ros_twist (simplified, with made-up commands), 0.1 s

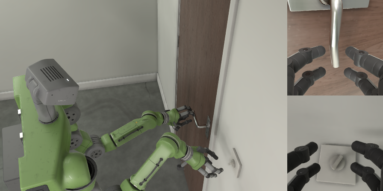R 615 -161 1211, 74 -18 -65, 15 98 -11, 48, tips 18 -32 147, 18 32 147, -18 32 147, -18 -32 147. L 700 280 1030, 94 11 -33, -34 5 -94, 28, tips 18 22 147, 18 -22 146, -18 -22 146, -18 22 146. Camera 133 -881 2442, 19 69 -70, 95 -30 -4

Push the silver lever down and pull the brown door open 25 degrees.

right_twist: {linear: {x: 0.000, y: 0.000, z: 0.000}, angular: {x: 0.00, y: 0.00, z: 0.00}}
right_gripper: {position: 0.049}
right_thumb: {thumb_x: 0.000, thumb_y: 0.000, thumb_z: 0.000}
right_index: {index_x: 0.000, index_y: 0.000, index_z: 0.000}
right_middle: {middle_x: 0.000, middle_y: 0.000, middle_z: 0.000}
right_ring: {ring_x: 0.000, ring_y: 0.000, ring_z: 0.000}
left_twist: {linear: {x: 0.065, y: 0.007, z: -0.020}, angular: {x: 0.00, y: 0.00, z: 0.00}}
left_gripper: {position: 0.024}
left_thumb: {thumb_x: 0.000, thumb_y: 0.029, thumb_z: 0.018}
left_index: {index_x: 0.000, index_y: -0.045, index_z: 0.024}
left_middle: {middle_x: 0.000, middle_y: -0.045, middle_z: 0.024}
left_ring: {ring_x: 0.000, ring_y: 0.045, ring_z: 0.024}
